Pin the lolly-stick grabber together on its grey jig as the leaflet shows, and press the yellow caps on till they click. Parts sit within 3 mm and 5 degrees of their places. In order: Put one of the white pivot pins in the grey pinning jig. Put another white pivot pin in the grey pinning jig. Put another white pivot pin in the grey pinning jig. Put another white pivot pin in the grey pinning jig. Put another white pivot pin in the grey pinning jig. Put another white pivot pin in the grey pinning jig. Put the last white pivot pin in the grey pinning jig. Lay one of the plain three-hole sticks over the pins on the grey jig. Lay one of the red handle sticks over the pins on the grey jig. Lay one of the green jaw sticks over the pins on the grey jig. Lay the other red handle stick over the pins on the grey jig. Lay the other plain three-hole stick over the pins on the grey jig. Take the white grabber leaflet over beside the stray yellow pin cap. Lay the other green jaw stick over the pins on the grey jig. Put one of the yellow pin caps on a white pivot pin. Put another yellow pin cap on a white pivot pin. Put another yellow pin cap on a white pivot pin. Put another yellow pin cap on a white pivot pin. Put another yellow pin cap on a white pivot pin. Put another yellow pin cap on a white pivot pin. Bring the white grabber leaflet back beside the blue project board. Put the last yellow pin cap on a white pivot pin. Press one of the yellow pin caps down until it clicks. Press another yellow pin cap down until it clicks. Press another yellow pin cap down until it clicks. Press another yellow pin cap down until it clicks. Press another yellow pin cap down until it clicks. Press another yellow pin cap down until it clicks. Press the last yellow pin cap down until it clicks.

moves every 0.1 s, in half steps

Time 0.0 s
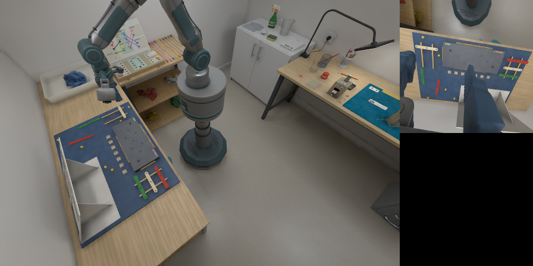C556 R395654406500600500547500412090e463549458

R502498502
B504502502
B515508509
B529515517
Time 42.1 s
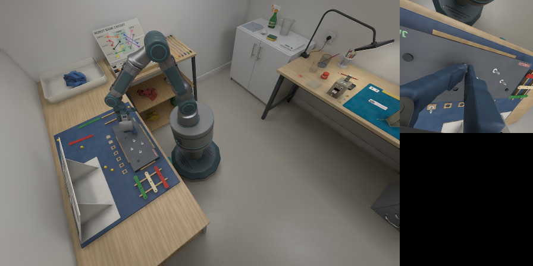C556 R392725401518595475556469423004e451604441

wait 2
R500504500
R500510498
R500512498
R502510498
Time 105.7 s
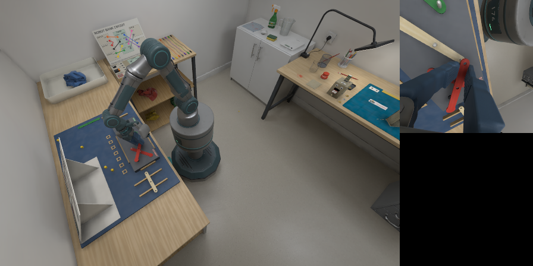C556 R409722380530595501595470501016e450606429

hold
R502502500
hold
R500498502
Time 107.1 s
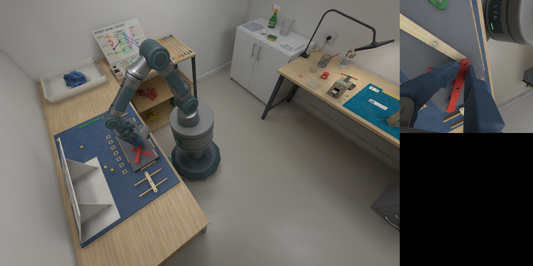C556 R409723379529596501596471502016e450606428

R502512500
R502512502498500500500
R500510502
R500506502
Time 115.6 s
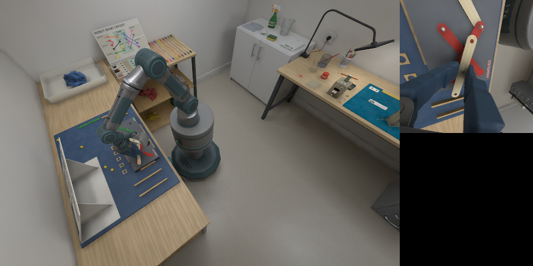C556 R409722364529596507593470523017e446610417

R446490592500524502500
R448490588502524500500
R455494579502522500500
R461496566502520502500
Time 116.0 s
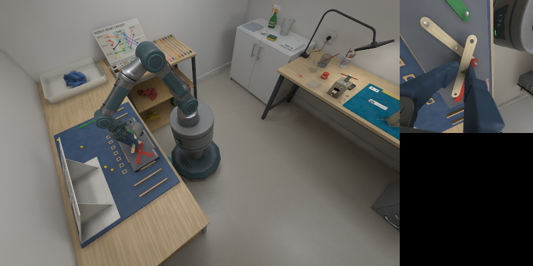C556 R399720381530595502595470508017e445608426

R469500553502514502500
R476502542502510502500
R486508526
R494508515
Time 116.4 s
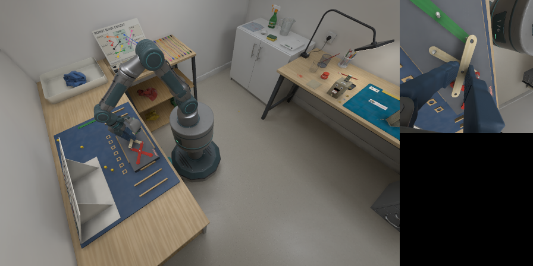C556 R395722389530596501595470502017e444608430

R499506506500500500500
hold
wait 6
R502498500
hold
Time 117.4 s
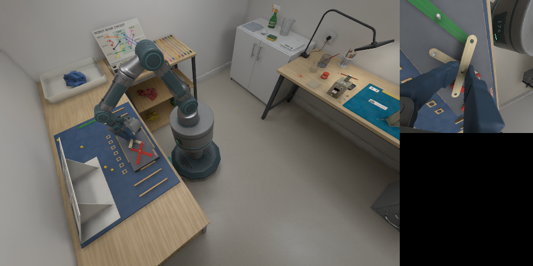C556 R395722389530595500595470502017e443608430

R504498499
hold
R502498500
hold
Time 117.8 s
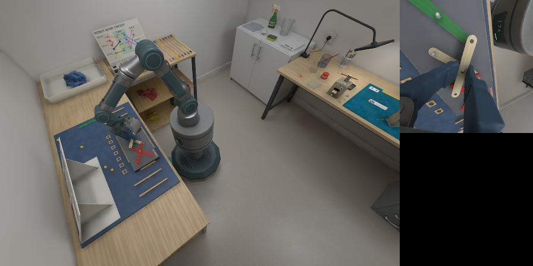C556 R395722389530595500595470502017e443608430

hold
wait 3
R502502500500500502500
R502508500
R502512500
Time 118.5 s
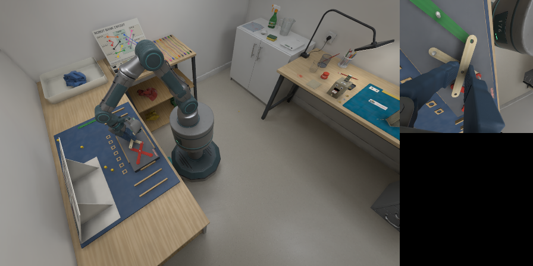C556 R395723389529596501596471501017e443608429

R502512500
R502510500
R502508500
R500506502
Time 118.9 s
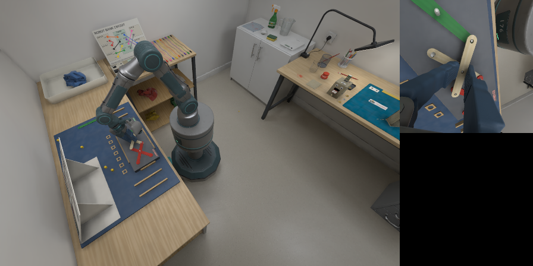C556 R395726388529596501596471501017e442608429

hold
R502500502
hold
hold
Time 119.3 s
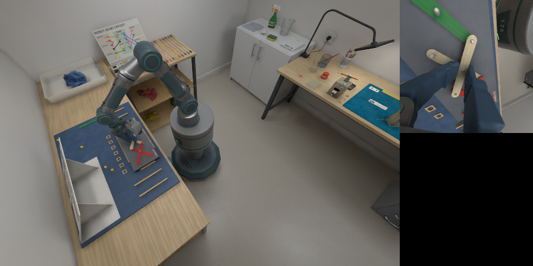C556 R395727388529596501596471501017e441609428

hold
hold
R500498500500500500510
R500498500500500500505
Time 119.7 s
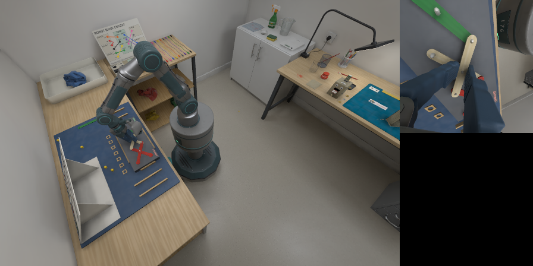C556 R395727388529596501596471501018e441609428

R502498502
hold
hold
hold
R502488502
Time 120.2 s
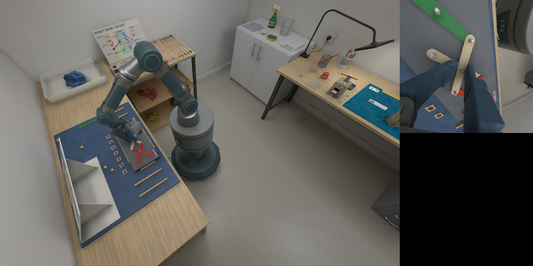C556 R395726388529596501596471502021e441609428

R501474504
R498454516500500502500
R495446533502498502540
R491454566505496505540
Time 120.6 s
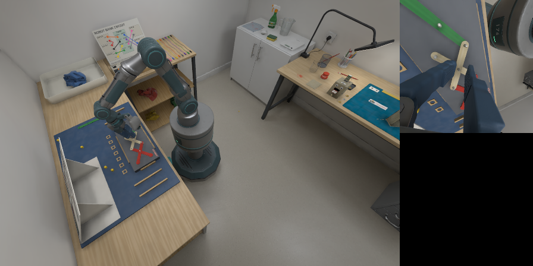C556 R394718393528596502596472502030e446607432

R485472593509494507540
R481486610509492509529
R479492612511492509500
R482494614511492509500
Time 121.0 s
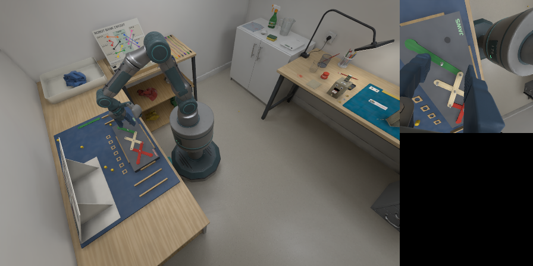C556 R390715415522597508597477505070e451604439

R482494614511492509500
R482494614511492509500
R480494614512492510500
R479494612512490510500
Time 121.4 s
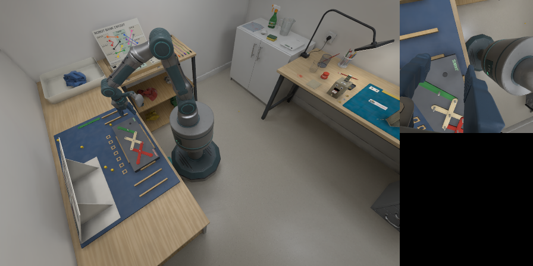C556 R387714435516598514598482509070e455603444

R481494612512490510500
R481494612510492511500
R480494614510492511500
R480494614511490509500
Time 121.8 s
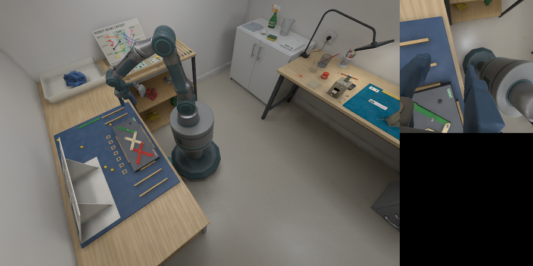C556 R382713460508597521598489515070e458602448

R479494612511490509500
R481494612512490510500
R481492612510490511500
R481492610510492511500
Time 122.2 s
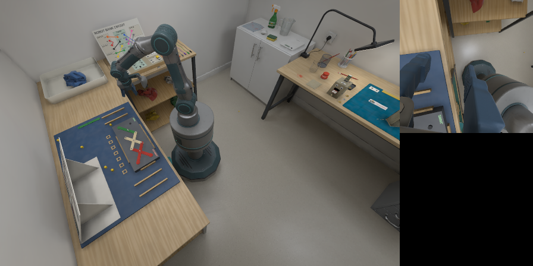C556 R378713480501597526598493520070e459602451

R481492606510492511500
R483494595510492511500
R487496583509492509500
R489502564507494507500
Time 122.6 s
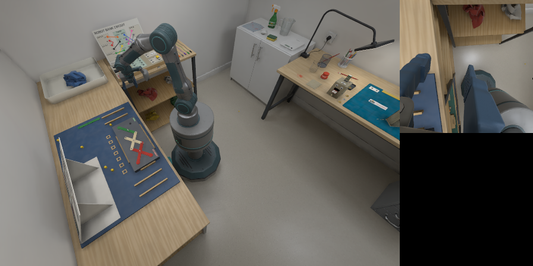C556 R375712502493595531597499526070e457603455

R491504550507496505500
R496506531
R500508516502498502500
hold
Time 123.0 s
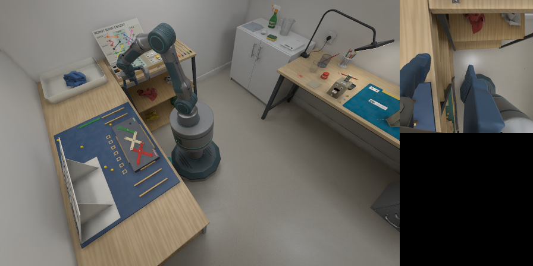C556 R373714507491594532596500527070e455603457

hold
hold
R502498500
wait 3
R502494488500506498463
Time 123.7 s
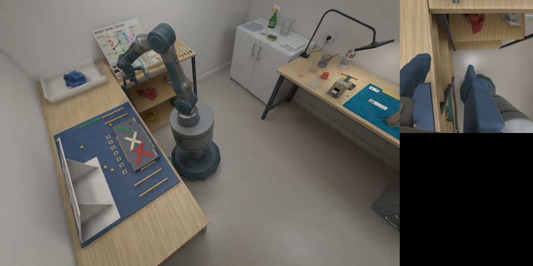C556 R373714507491594533596500527070e455603457

R502490471500512498500
R500482445497524496500
R501474423497534494500
R501470405495542493500
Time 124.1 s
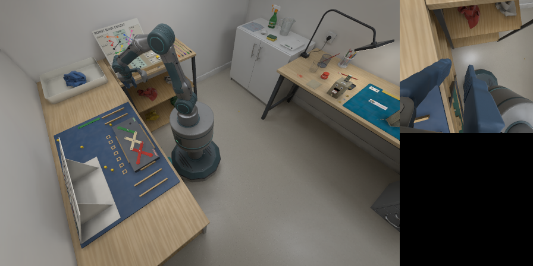C556 R373711498498594533599498512033e454603454

R501470395495546491500
R501468391493548491500
R499468389491548493500
R501468389489548493500
